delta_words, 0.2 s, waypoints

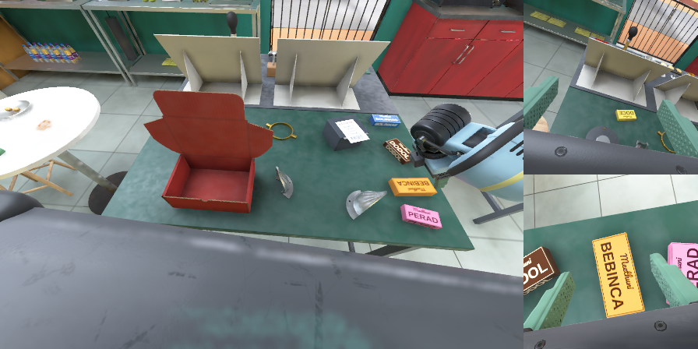R 500 425 297, 57 82 0, 0 0 -100, 84. L -391 67 363, 10 33 94, 99 -13 -6, 110. Base. Head 8 56. Camera 1368, 0 83 56, 100 0 0

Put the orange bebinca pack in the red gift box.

R right 22 down 66 near 1 ccw 1 L right 0 E501500
